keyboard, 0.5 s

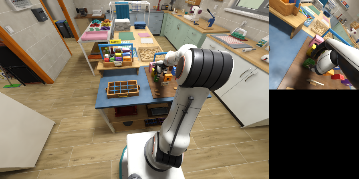R 226 584 690, 0 100 1, -3 -1 100, 35, tips 21 38 177, 34 95 178, 9 95 178, -14 57 94, -30 55 84. Base. Camera 686, 0 76 65, 100 0 0

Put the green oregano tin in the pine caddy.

> d1 f17 q1 x1
